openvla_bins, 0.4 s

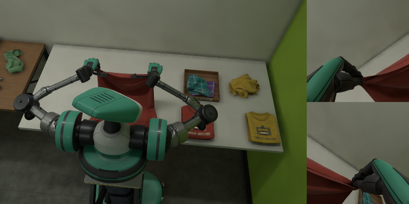R -7 -161 1547, 0 26 97, 10 -96 26, 0, tips 15 46 125, 23 56 127, 4 54 126, -13 47 122, -27 49 109. L -326 -187 1557, 1 25 97, -10 96 -25, 0, tips 15 -47 124, 23 -56 127, 8 -56 128, -12 -47 121, -28 -49 110. Base. Camera 2262, 2 -57 -82

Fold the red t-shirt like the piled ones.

134 121 158 114 127 129 0 128 128 128 128 128 128 128 128 128 128 128 128 128 128 128 131 120 158 114 127 128 1 128 128 128 128 128 128 128 128 128 128 128 128 128 128 128 128 128 128
